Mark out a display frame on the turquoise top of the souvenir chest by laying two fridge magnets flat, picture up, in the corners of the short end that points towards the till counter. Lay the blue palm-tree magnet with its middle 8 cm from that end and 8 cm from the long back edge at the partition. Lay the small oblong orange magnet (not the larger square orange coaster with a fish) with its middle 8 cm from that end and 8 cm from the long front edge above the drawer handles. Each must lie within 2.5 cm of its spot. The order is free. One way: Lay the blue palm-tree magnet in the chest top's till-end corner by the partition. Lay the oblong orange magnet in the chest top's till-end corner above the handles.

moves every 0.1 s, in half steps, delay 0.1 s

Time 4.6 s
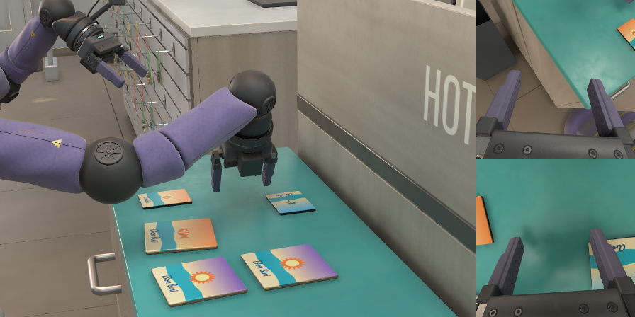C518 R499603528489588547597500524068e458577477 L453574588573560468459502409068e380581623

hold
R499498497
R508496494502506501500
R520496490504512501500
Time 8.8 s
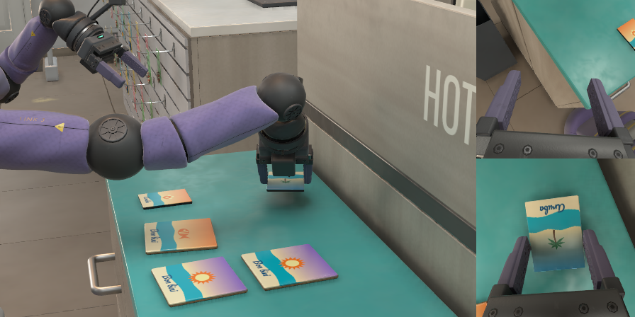C518 R516599524505582557600500491054e460570481 L453574588573560468459502409068e380581623

R481496551500516500500
R477496570502524501500
R475498582502528501500
R473498588503532499500
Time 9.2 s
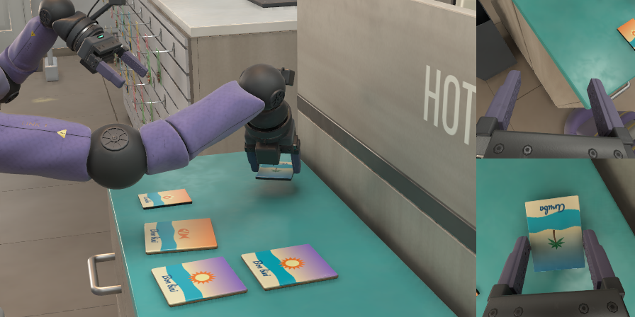C518 R513599537513582555597500477054e460574482 L453574588573560468459502409068e380581623

R473498588503532499500e497514547
R472500585502532501500e496510558
R475504576500530500500
R479508565500524500500
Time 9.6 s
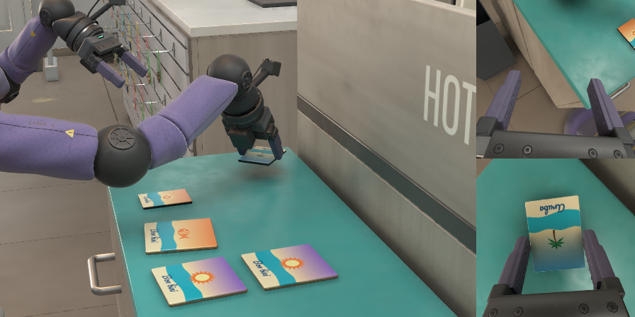C518 R507600556526582551589500454054e459577491 L453574588573560468459502409068e380581622

R485516546502518501500
R489522526502512501500
R494522511
R495520503500502500500 L497498497
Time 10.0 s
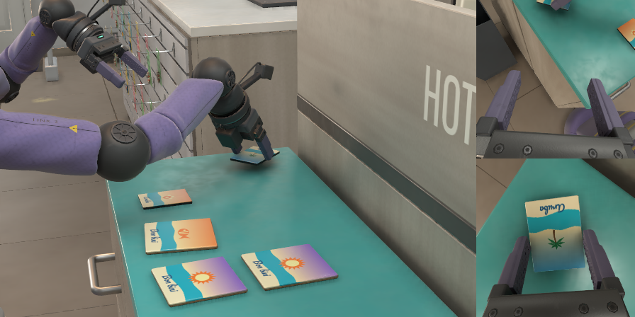C518 R505604566532582547583500444054e457578499 L453574588573560468459502409068e380581623

R496514499
R497506497501500498514
hold
hold
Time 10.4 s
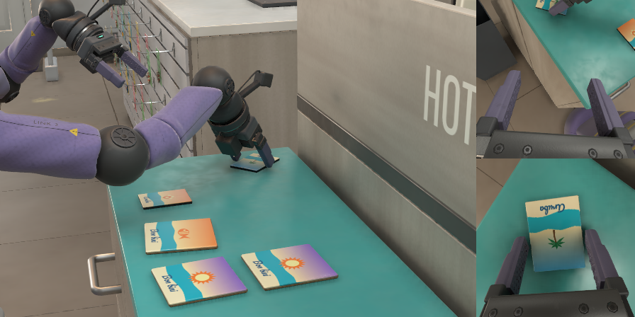C518 R505607566533582547583500444065e457580499 L453574588573560468459502409068e380581623

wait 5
R499498497
R501498496
hold
R497498497500500500500
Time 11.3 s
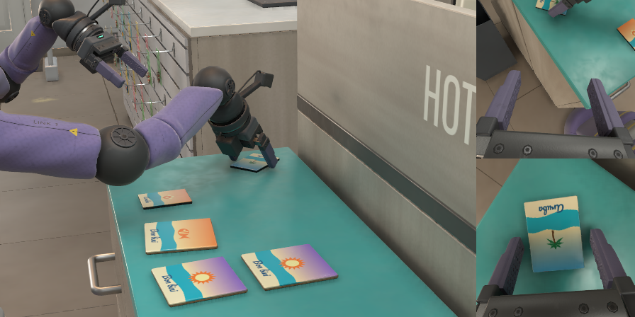C518 R505607566532582547583500444068e457579499 L453574588573560468459502409068e380581623

hold
R497496497
R497488497
R494480494500502500500
R480470479497510503500
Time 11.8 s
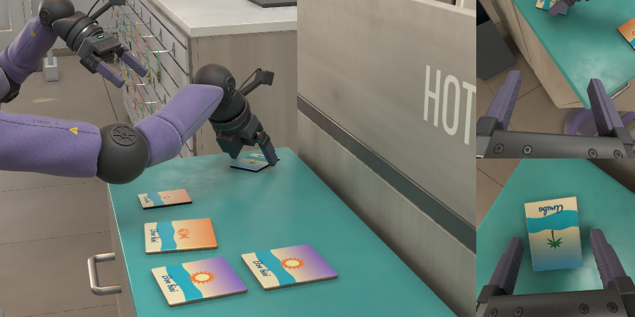C518 R505605566532582547582500443068e457579499 L453574588573560468459502409068e380581623

R466464461496520507500
R453474446495528509500
R444490439492532510500
R443498437492532512500
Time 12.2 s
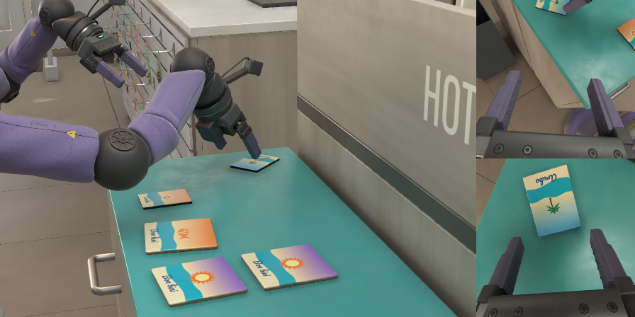C518 R497599557536585539572501431068e458579493 L453574588573560468459502409068e380581623

R443502437491534514500
R443502437491534514500
R443502437492534512500e500498468
R441502436492534512500e502486463
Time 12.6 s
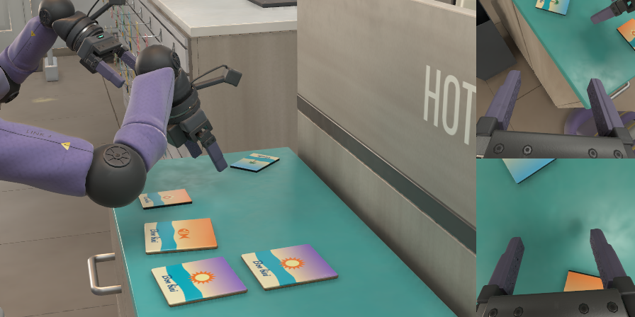C518 R485599544536590525552502415068e458581484 L453574588573560468459502409068e380581623

R440504434491534514500e501478458
R443510437492530512500e499478458
R449516445494524511500e497480459
R466518463496514507500e497486472
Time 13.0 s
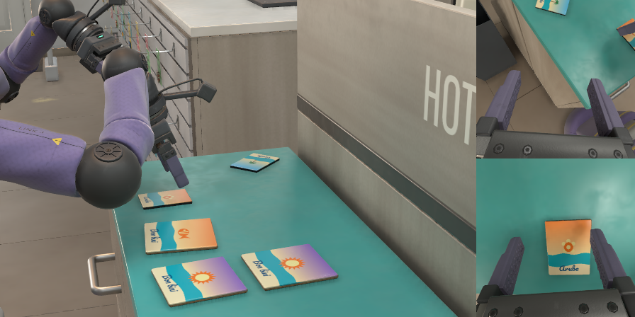C518 R473601531534594511531501405068e458578475 L453574588573560468459502409068e380581623

R485518482e497496484
R494510494e499498497
hold
hold
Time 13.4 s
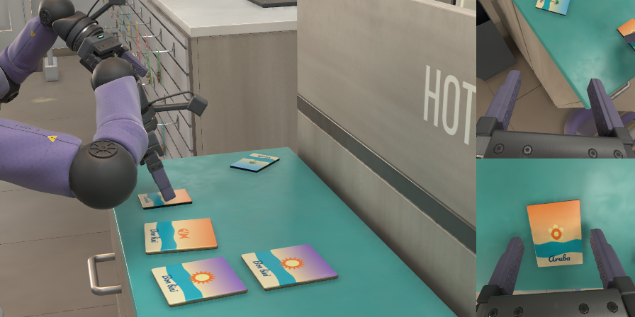C518 R470604528532594509527500404068e457576470 L453574588573560468459502409068e380581623

hold
hold
R498500499
R500500500
R501500498
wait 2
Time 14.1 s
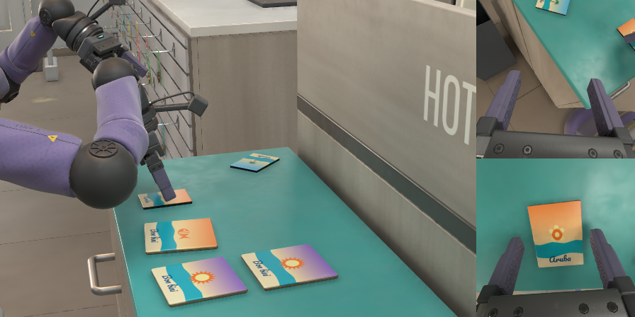C518 R471604528532594509527500404068e457576471 L453574588573560468459502409068e380581623

hold
R499506497
R499514497e499498496
R499514497e500494494
R499508497e499494496
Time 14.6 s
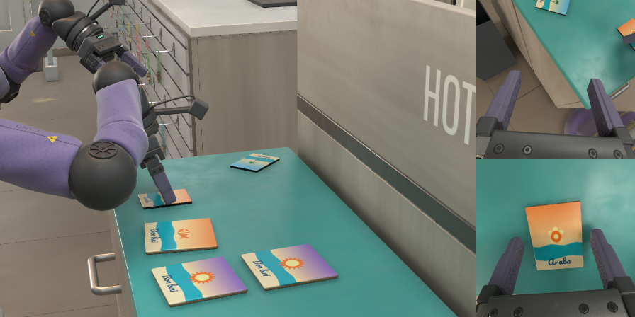C518 R471606528532594509527500404068e457576470 L453574588573560468459502409068e380581623

Re501496498
hold
hold
R499498497500500500460
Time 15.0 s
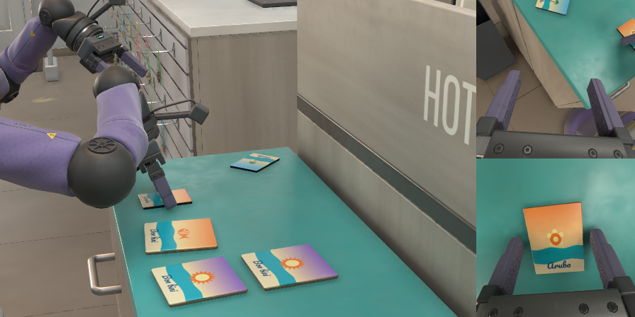C518 R471607528532594509527500404068e457575469 L453574588573560468459502409068e380581623

R499500497500500500460
R498500499500500500460
R498498499500500500460
R499496497500500500490
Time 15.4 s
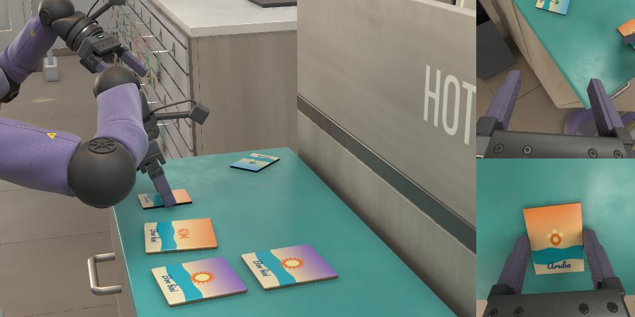C518 R471607528532595508527500404054e457575469 L453574588573560468459502409068e380581623

R499486497502500501490e502482501
R497474501502500501490e505468504
R496468507500500500500e507472511
R494468513e508474520
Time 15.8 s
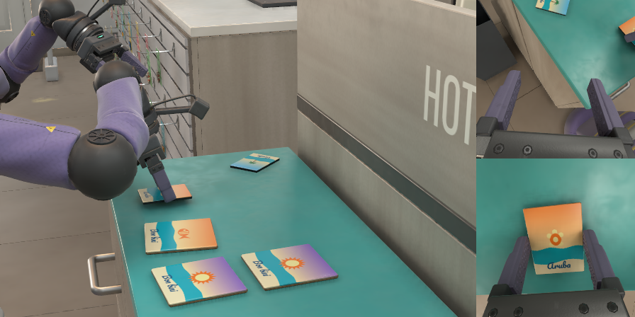C518 R471604528531595509527500404054e458571469 L453573588573560468459502409068e380581623

R495478509e505482516
Re501494503
hold
hold
